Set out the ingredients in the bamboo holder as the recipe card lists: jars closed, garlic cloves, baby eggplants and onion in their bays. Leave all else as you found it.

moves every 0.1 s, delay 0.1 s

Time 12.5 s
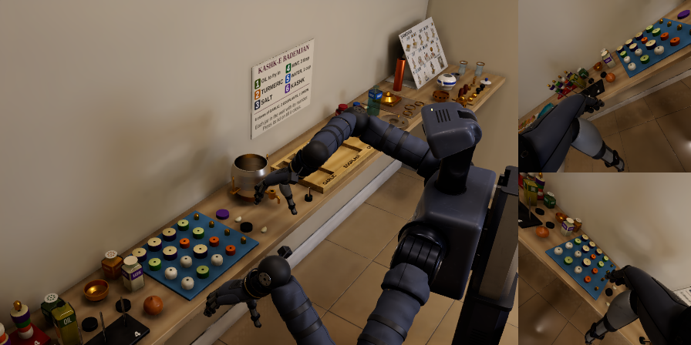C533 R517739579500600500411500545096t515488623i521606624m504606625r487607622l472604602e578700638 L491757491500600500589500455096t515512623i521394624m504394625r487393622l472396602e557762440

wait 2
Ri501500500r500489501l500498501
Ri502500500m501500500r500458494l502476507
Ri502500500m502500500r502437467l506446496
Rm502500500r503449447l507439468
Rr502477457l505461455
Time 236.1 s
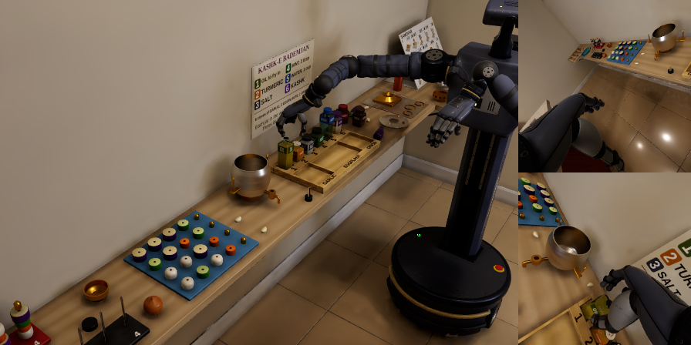C533 R535750710501600501400501509053t515513625i524580626m506581626r490540566l479539560e594711782 L648708631500600500586500551096t515512623i521394624m504394625r487393622l472396602e731704616

B522500500
B526500501
B531500501
B535500501
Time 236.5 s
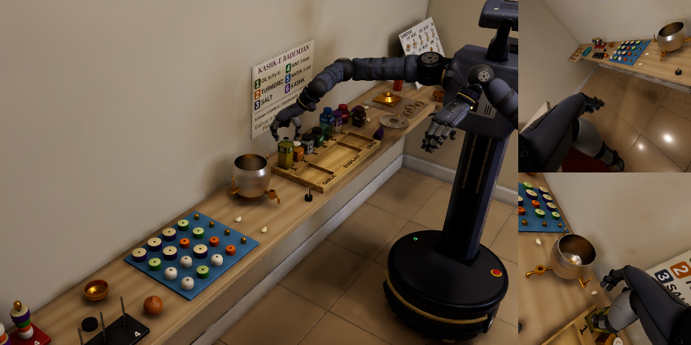C533 R529750702501600501400501509053t515513625i524580626m506581626r490540566l479539560e588711774 L641708622500600500586500551096t515512623i521394624m504394625r487393622l472396602e725704609

B539500500
B543500500
B548500500
B552500501
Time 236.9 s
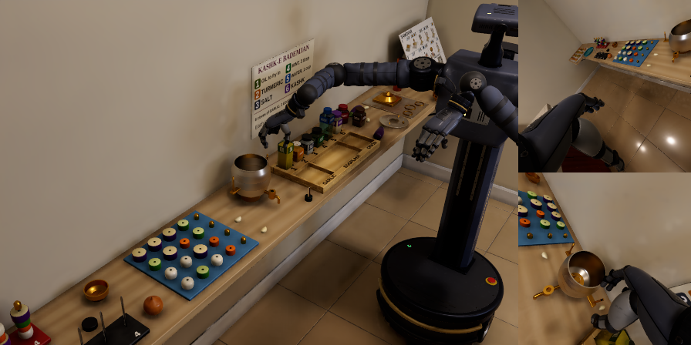C533 R518750687501600501400501509053t515513625i524580626m506581626r490540566l479539560e577711760 L630708608500600500586500551096t515512623i521394624m504394625r487393622l472396602e715704595

B555500501
B558500501
B561500501
B563500501
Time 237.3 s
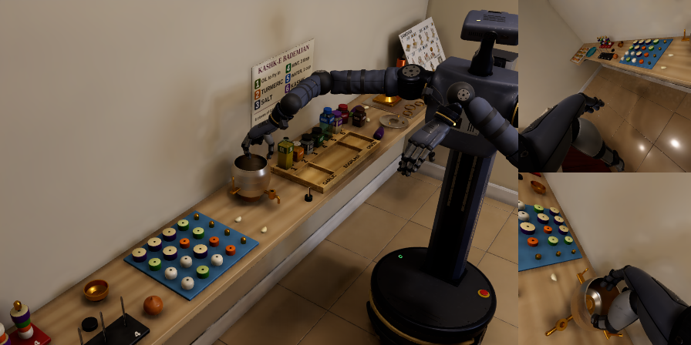C533 R503750667501600501400501509053t515513625i524580626m506581626r490540566l479539560e563711741 L615708588500600500586500551096t515512623i521394624m504394625r487393622l472396602e700704576

B565500501
B568500501
B570500501
B571500501
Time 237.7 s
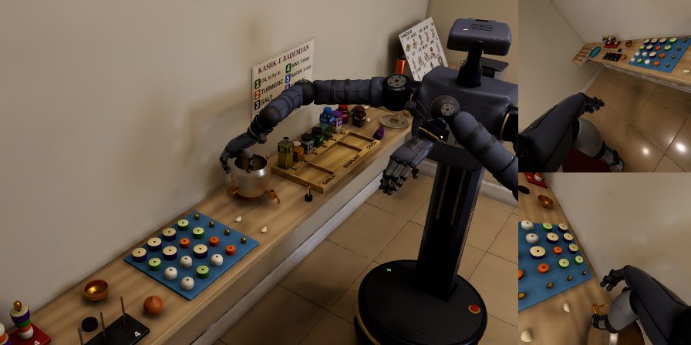C533 R485750643501600501400501508053t515513625i524580626m506581626r490540566l479539560e545711717 L598708564500600500586500551096t515512623i521394624m504394625r487393622l472396602e683704553

B572500501
B573500501
B573500501
B573500501
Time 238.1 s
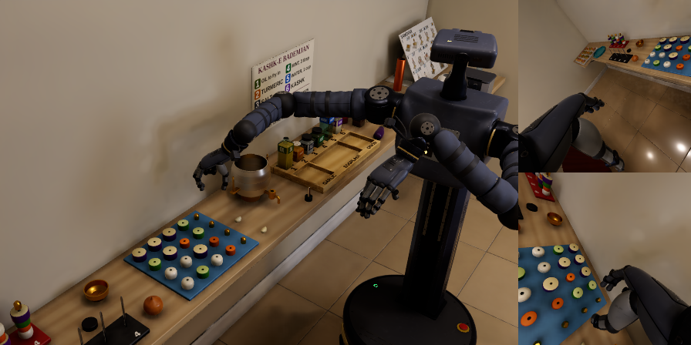C533 R465750617501600501400501508053t515513625i524580626m506581626r490540566l479539560e525711691 L578708538500600500586500552096t515512623i521394624m504394625r487393622l472396602e664704527

B573500501
B572500501
B571500501
B570500501
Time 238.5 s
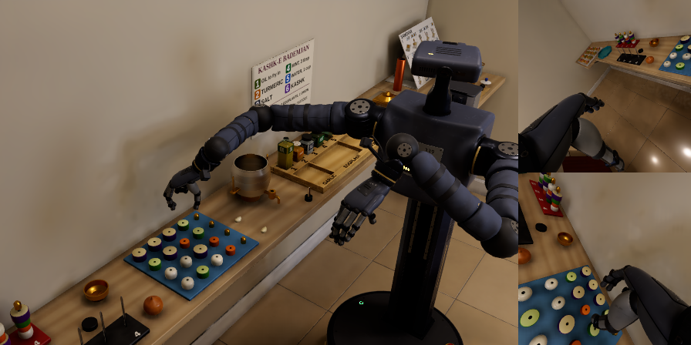C533 R446750590501600501400501508053t515513625i524580626m506581626r490540566l479539560e505711665 L559708512500600500585500552096t515512623i521394624m504394625r487393622l472396602e645704501

B568500501
B566500500
B564500500
B562500501
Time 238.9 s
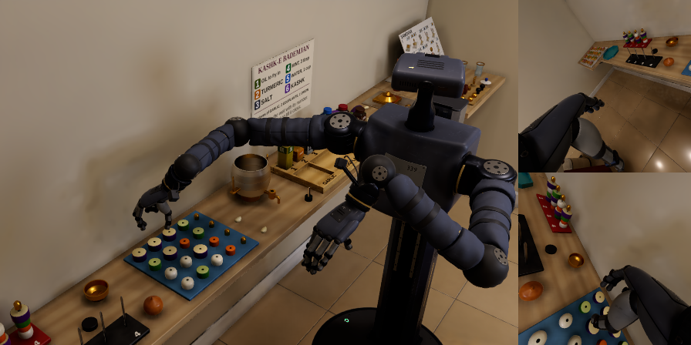C533 R428750566501600501400501508053t515513625i524580626m506581626r490540566l479539560e487711641 L541708488500600500585500552096t515512623i521394624m504394625r487393622l472396602e626704477

B559500501
B555500501
B552500501
B548500501
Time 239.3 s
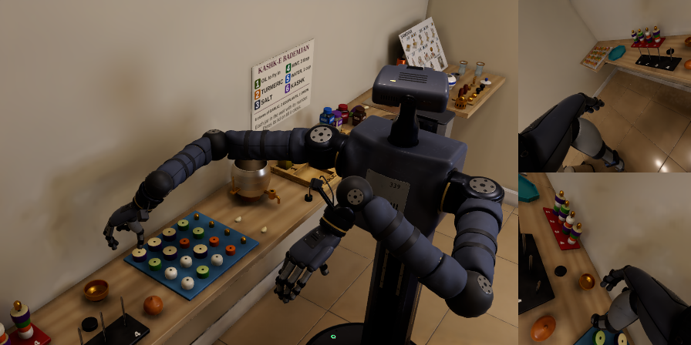C533 R412750545501600501400501507053t515513625i524580626m506581626r490540566l479539560e471711619 L526709467500600500585500552096t515512623i521394624m504394625r487393622l472396602e611704456

B545500500
B541500500
B536500500
B531500501
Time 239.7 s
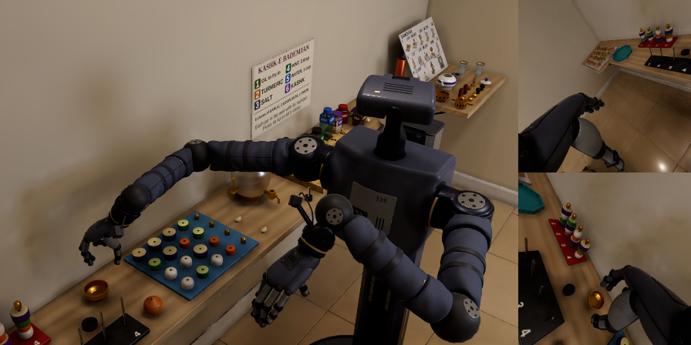C533 R401750529501600501400501507053t515513625i524580626m506581626r490540566l479539560e459711603 L514709451500600500585500552096t515512623i521394624m504394625r487393622l472396602e599704440

B527500501
B523500500
B518500500
B513500500
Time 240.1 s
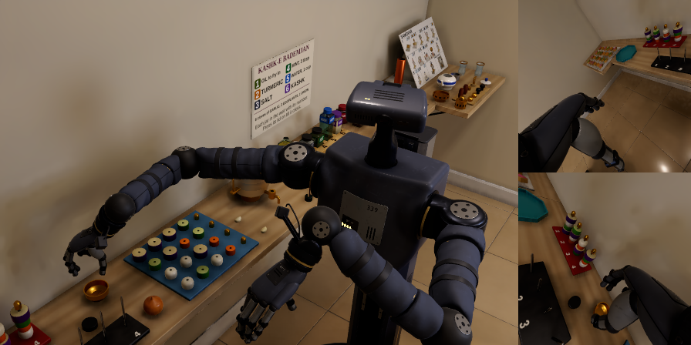C533 R394750520501600501400501507053t515513625i524580626m506581626r490540566l479539560e451711593 L508708442500600500585500552096t515512623i521394624m504394625r487393622l472396602e592704430

B508500500
hold
hold
hold
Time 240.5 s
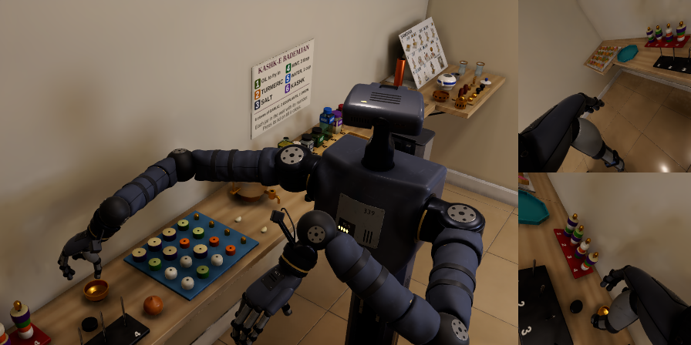C533 R392750517501600501400501507053t515513625i524580626m506581626r490540566l479539560e449711589 L506708439500600500585500553096t515512623i521394624m504394625r487393622l472396602e589704427

hold
hold
R499512500
R498524501
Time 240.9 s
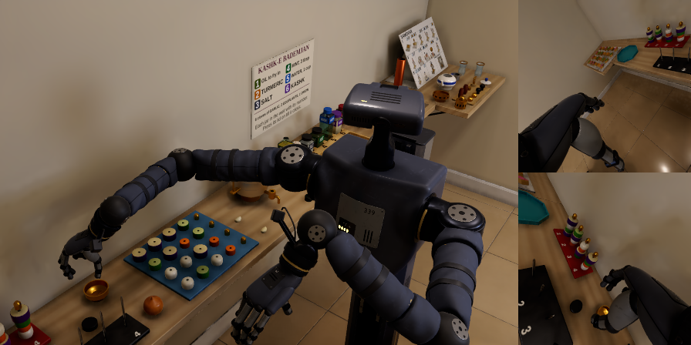C533 R392750517501600501400501507053t515513625i524580626m506581626r490540566l479539560e449711589 L506708440500600500585500553096t515512623i521394624m504394625r487393622l472396602e589704427

R497534502
R496540502
R496543502499500501500
R496543501
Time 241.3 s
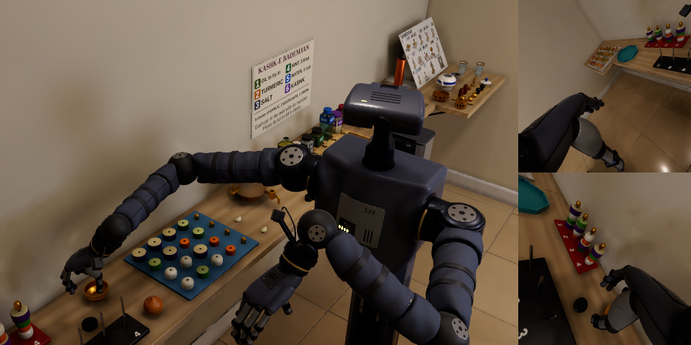C533 R391766518501600501400501507053t515513625i524580626m506581626r490540566l479539560e450715590 L506708440500600500585500553096t515512623i521394624m504394625r487393622l472396602e589704427

R496540502
R496535502
R498525501
R499517501
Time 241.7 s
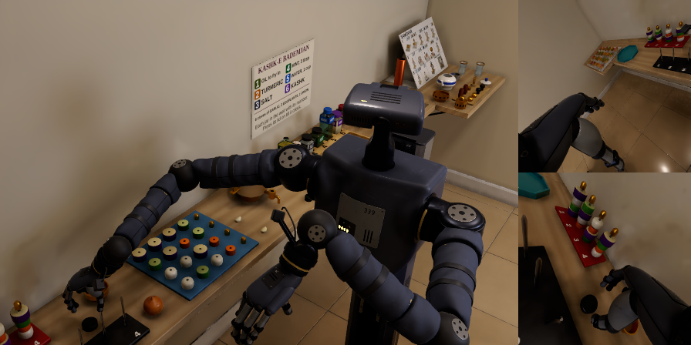C533 R389783519501600500400501507053t515513625i524580626m506581626r490540566l479539560e450720589 L506708440500600500585500553096t515512623i521394624m504394625r487393622l472396602e589704427

R499509501
R500504500
R500501500
hold
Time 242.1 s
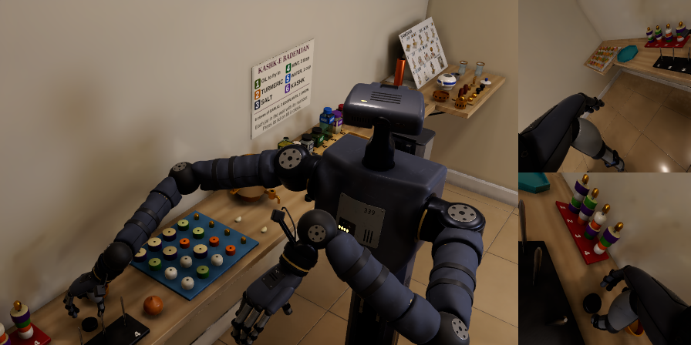C533 R389787519500600500400500507053t515513625i524580626m506581626r490540566l479539560e451722588 L506708440500600500585500553096t515512623i521394624m504394625r487393622l472396602e589704427

R500500500
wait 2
R500506500
R501513499
R501518499500500501500
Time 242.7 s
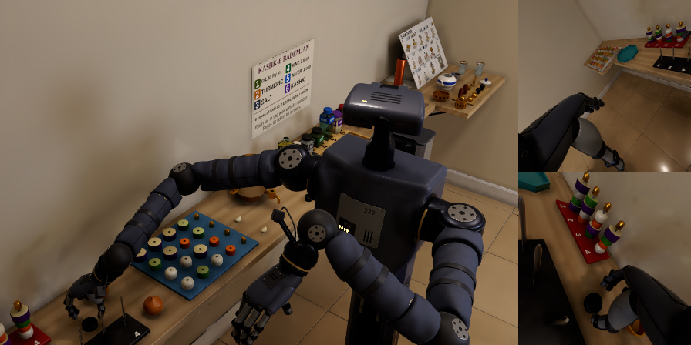C533 R389789519500600500400500507053t515513625i524580626m506581626r490540566l479539560e451722588 L506708440500600500585500553096t515512623i521394624m504394625r487393622l472396602e589704427

R500519500
R500515501
R500509500
hold
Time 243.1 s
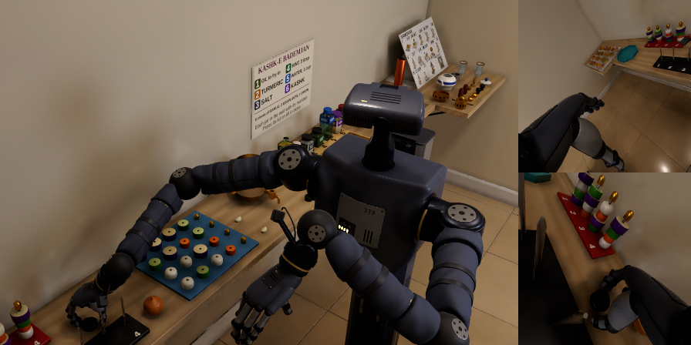C533 R389796519500600500400500507053t515513625i524580626m506581626r490540566l479539560e451725586 L506708440500600500585500553096t515512623i521394624m504394625r487393622l472396602e589704427

hold
Rt500505500i500495500m500496500
Rt500506500m500495500
Rt500506500i500495500m500495500
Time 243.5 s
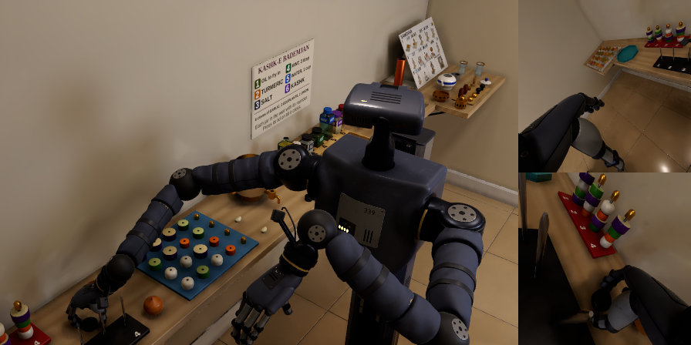C533 R389797519499600500400499507049t515514625i524578626m506579626r490540566l479539560e451725586 L506708440500600500585500553096t515512623i521394624m504394625r487393622l472396602e589704427

Rt500505500i500494500m500495500
Rt500504500i500494500m500495500
Rt500504500i500494500m500495500
Rt500500499i500499500m500495500
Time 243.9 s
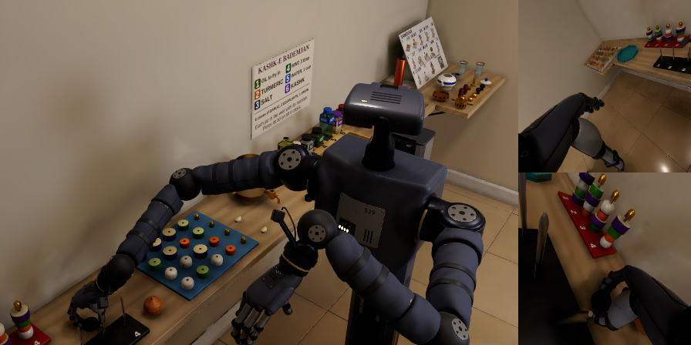C533 R389797519500600500400500507038t515519625i524571626m506573626r490540566l479539560e451725586 L506708440500600500585500553096t515512623i521394624m504394625r487393622l472396602e589704427

Rt500506499i499496499m500498499
Rt501516497i499492498m500494498r500500498l500501498
Rt502526494i498488497m500490496r500500497l501500497
Rt502527493i498487497m500489496l501500497
Rt502527493i498486497m500487496r500500497l501500497
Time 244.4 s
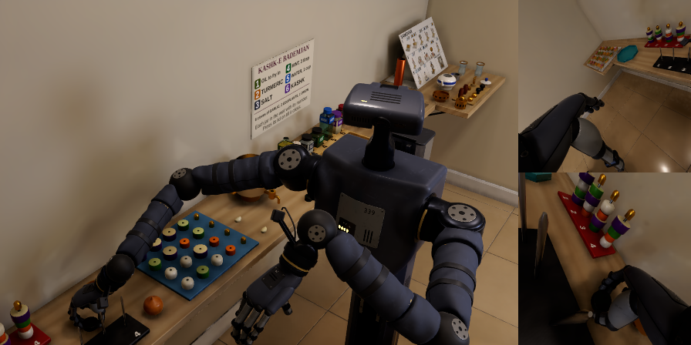C533 R389797519499600500400499507035t515521624i524570625m506571625r490540564l479539558e451725586 L506708440500600500585500553096t515512623i521394624m504394625r487393622l472396602e589704427

Rr500500497
Ri498486496l500500498
Rr500500497l500500498
R500499500
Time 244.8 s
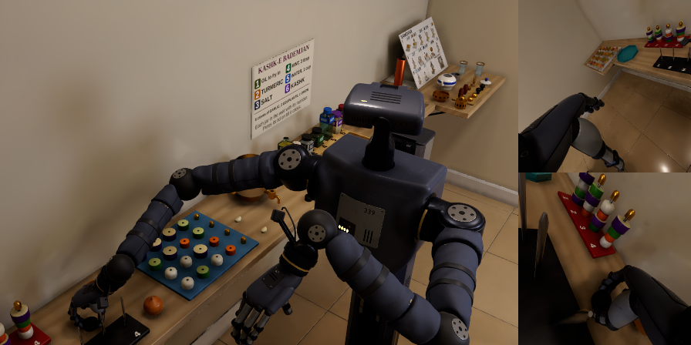C533 R389797519499600500400499507034t514521624i524569626m506571625r490540561l479539555e451725586 L506708440500600500585500553096t515512623i521394624m504394625r487393622l472396602e589704427

R501491501t503527492r500501497l500501498
R502481504
R506476512
R511474521r500501499l500501499
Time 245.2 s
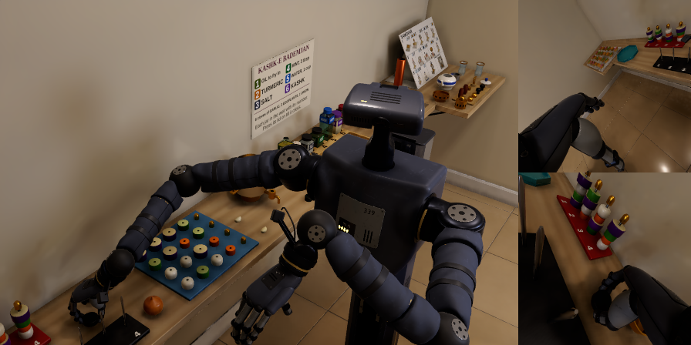C533 R389791520499600500400499507034t515521624i524570625m506571625r490541558l479540552e451724587 L506708440500600500585500553096t515512623i521394624m504394625r487393622l472396602e589704427

R517473529
R520473536
R522474539r499501499l500501499
R522474539
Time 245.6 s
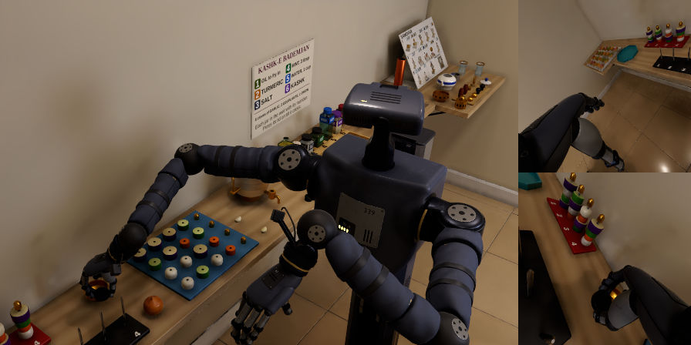C533 R397780534499600500400499507034t515521624i524570625m506571625r490542557l478541551e454714602 L506708440500600500585500552096t515512623i521394624m504394625r487393622l472396602e589704427

R522474539
R522474539
R522474539
R522474539
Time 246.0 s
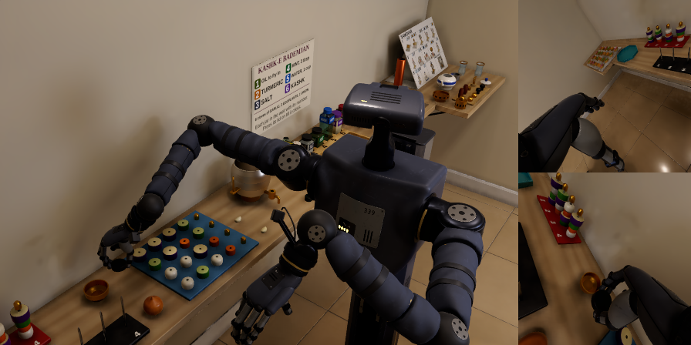C533 R406768551499600500400499507034t515521624i524570625m506571625r490542556l478542551e462699619 L506708440500600500585500553096t515512623i521394624m504394625r487393622l472396602e589704427

R522474539e534468530
R521474538
R520476536
R518479532
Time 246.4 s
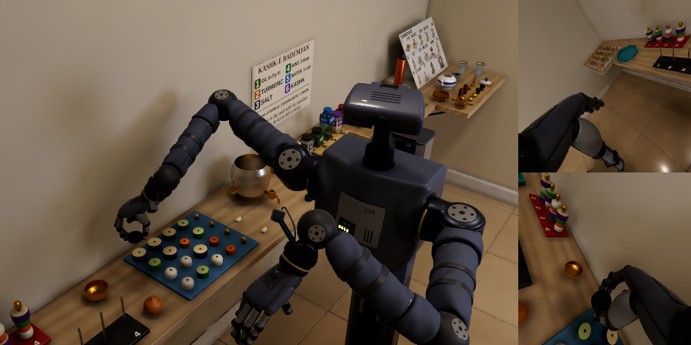C533 R416757569499600500400499507034t515521624i524570625m506571625r490542556l478542551e477685633 L506708440500600500585500552096t515512623i521394624m504394625r487393622l472396602e589704427

R514483524
R509488517
R504494509
R501498503
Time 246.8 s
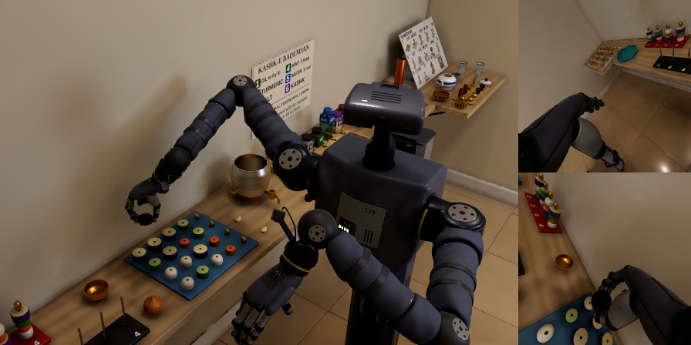C533 R421750579499600500400499507034t515521624i524570625m506571625r490542556l478542551e490676639 L506708440500600500585500553096t515512623i521394624m504394625r487393622l472396602e589704427

hold
hold
hold
B497500500
B492500500
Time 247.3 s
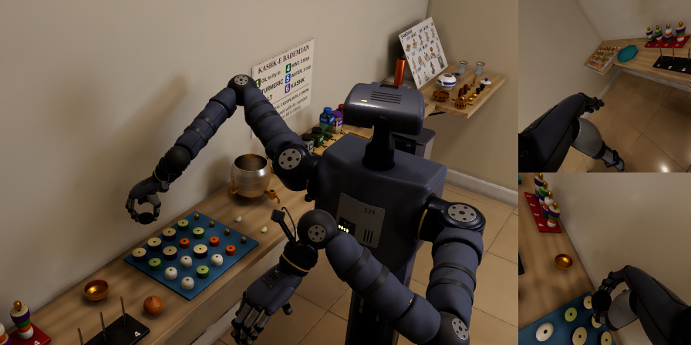C533 R421750579500600500400500507034t515521624i524570625m506571625r490542556l478542551e491675640 L506708440500600500585500553096t515512623i521394624m504394625r487393622l472396602e589704427

B486500500
B480500500
Rt504526492i499486496m499487495 B474500499
B468500499
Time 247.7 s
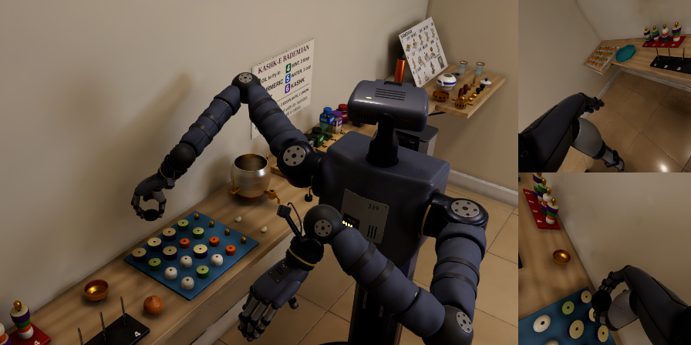C533 R425750584500600500400500507034t515521624i524570625m506571625r490542556l478542551e494675644 L510708445500600500585500553096t515512623i521394624m504394625r487393622l472396602e593704431

B463500499
B459500499
B454500499
B449500499
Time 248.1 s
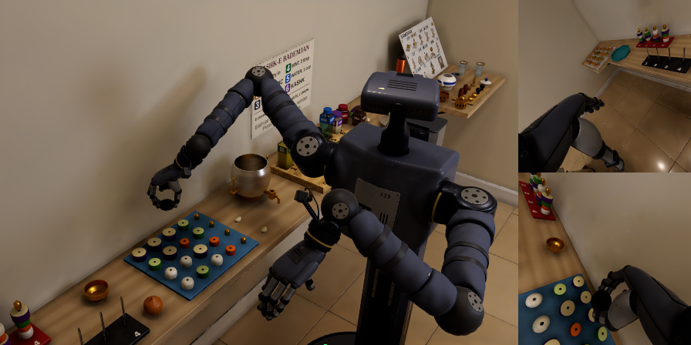C533 R436750598500600500400500508034t516521624i525569625m506571625r490542556l478542551e504675657 L520708459500600500585500552096t515512623i521394624m504394625r487393622l472396602e602704444

B445500499
B442500498
B439500498
B436500499
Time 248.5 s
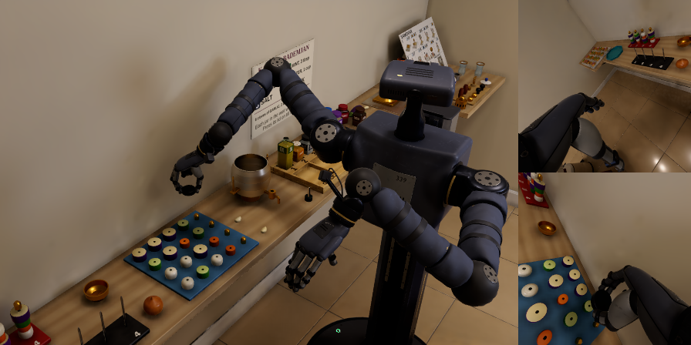C533 R451750619500600500400500508034t516521624i525569625m506571625r490542556l478542551e519675677 L535708480500600500585500552096t515512623i521394624m504394625r487393622l472396602e616704463

B433500499
B431500498
Rt501527493m500488496 B430500498
B429500498
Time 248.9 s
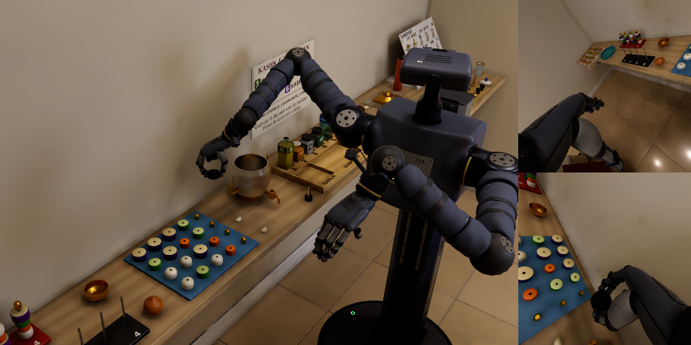C533 R469750644500600500400500508034t516521624i525569625m506571625r490542556l478542551e537675701 L553708504500600500586500552096t515512623i521394624m504394625r487393622l472396602e633704487

B428500499
B427500499
B428500498
B429500498
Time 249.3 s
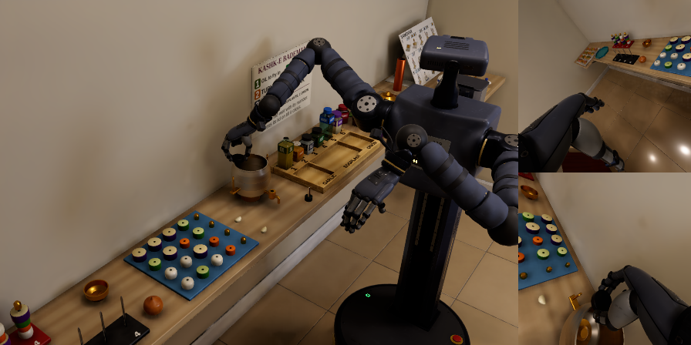C533 R489750670500600500400500509034t515521624i525569625m506571625r490542556l478542551e557675726 L572708530500600500586500551096t515512623i521394624m504394625r487393622l472396602e652704512

B431500498
B433500499
B435500499
B437500499
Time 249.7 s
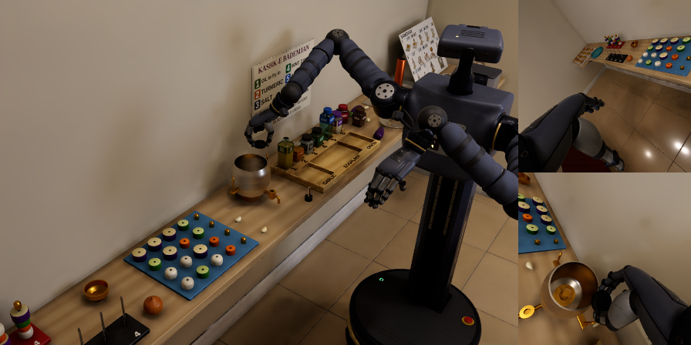C533 R507750695500600500400500509034t515521624i525569625m506571625r490542556l478542551e576675751 L590708555500600500586500551096t515512623i521394624m504394625r487393622l472396602e671704537

B440500498
B444500498
B448500499
B453500499
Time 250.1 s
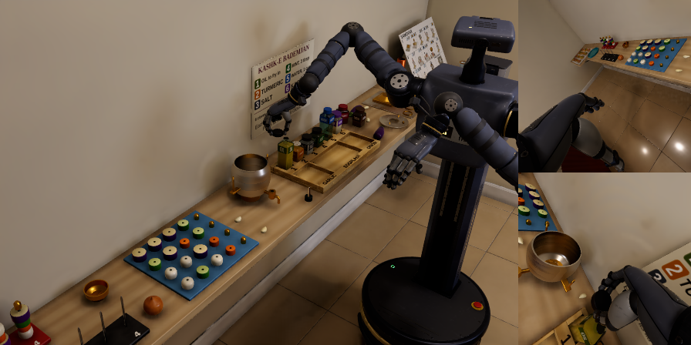C533 R524750717499600500400499510034t515521624i525569625m506571625r490542556l478542551e593675773 L606708576500600500586500551096t515512623i521394624m504394625r487393622l472396602e687704558

B457500499
Rt504527492i498487497 B462500499
B467500499
B473500500
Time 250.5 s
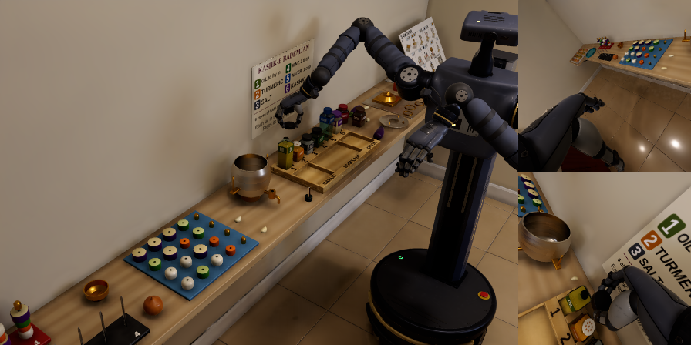C533 R535750731499600500400499510034t515521624i525569625m506571625r490542556l478542551e605675789 L617708590500600500586500550096t515512623i521394624m504394625r487393622l472396602e698704573

B478500500
B484500500
B489500500
hold
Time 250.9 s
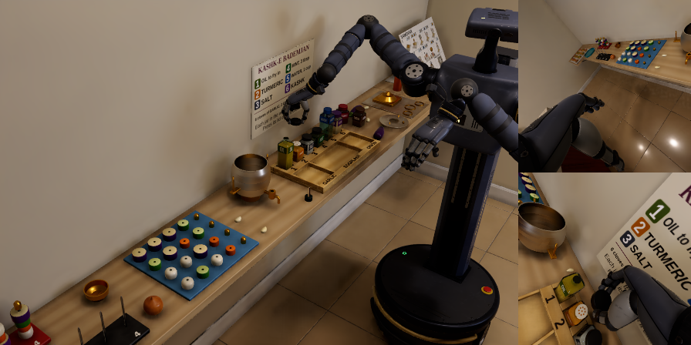C533 R541750739499600500401499510034t516521624i525570626m506571625r490542556l478542551e612675797 L622708597500600500586500550096t515512623i521394624m504394625r487393622l472396602e704704581

hold
hold
hold
Rt501526493
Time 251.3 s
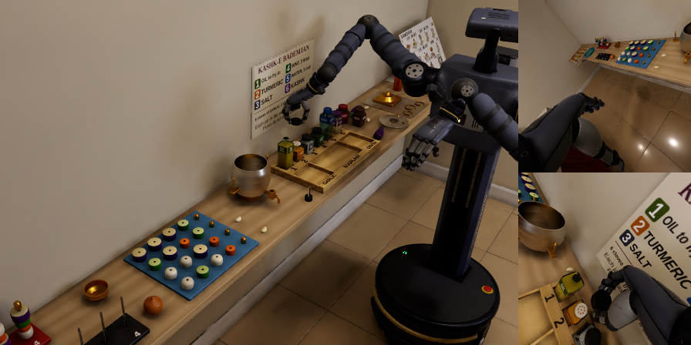C533 R541750739500600500401500510034t516521624i525570626m506571625r490542556l478542551e612675798 L622708597500600500586500550096t515512623i521394624m504394625r487393622l472396602e705704582

hold
hold
hold
R501509499
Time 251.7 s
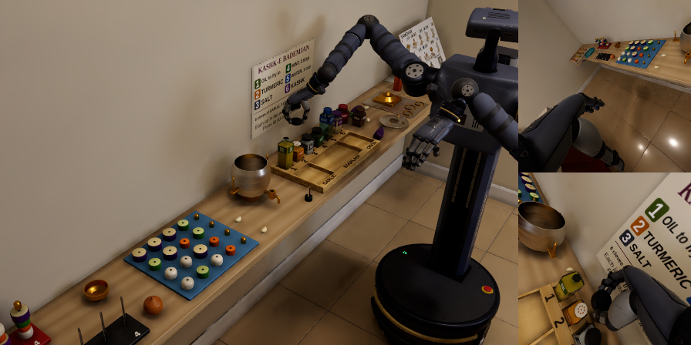C533 R541750739500600500401500510034t515521624i525569626m506571625r490542556l478542551e612675798 L622708598500600500586500550096t515512623i521394624m504394625r487393622l472396602e705704582

R502519499500499500500
R503527499
R504531499500499500500
R504530498500499500500
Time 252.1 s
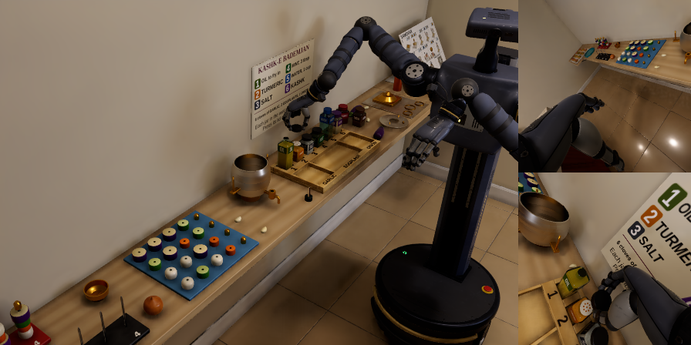C533 R542759738500600500400500509034t515521624i525569626m506571625r490542556l478542551e610677797 L622708598500600500586500550096t515512623i521394624m504394625r487393622l472396602e705704582

R503526499500499500500
R502517499
R501508500
R501504500
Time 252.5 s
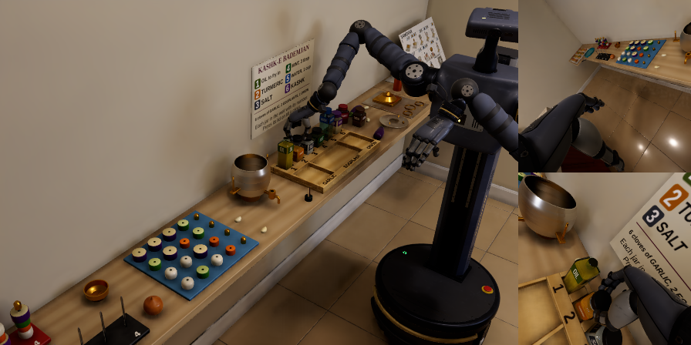C533 R543769738500600500400500508034t515521624i525569626m506571625r490542556l478542551e606680795 L622708598500600500586500550096t515512623i521394624m504394625r487393622l472396602e705704582

R501503500
R500502500500499500500
R500502500
hold
